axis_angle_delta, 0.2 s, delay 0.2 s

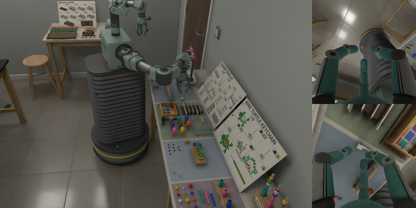R 375 -419 882, -4 -15 -99, -98 21 0, 25, tips 0 -38 147, 10 6 147, -10 6 146. L 328 317 1036, 0 0 -100, 76 -65 0, 32, tips 0 24 146, 21 -12 147, -21 -12 147. Base. Camera -349 -1696 1867, 31 73 -61, 93 -36 3

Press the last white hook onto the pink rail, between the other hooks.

right position: -0.4 -0.6 -2.1; rotation: -0.09 -1.00 -0.03 0.2; gripper: 2.5; index: 0.0 0.0 0.0; middle: 0.0 0.0 0.0
left position: 0.0 0.0 0.0; rotation: -1.00 0.07 -0.02 0.1; thumb: 0.0 0.0 0.0; index: 0.0 0.0 0.0; middle: 0.0 0.0 0.0
base: 0.0 0.0 0.0
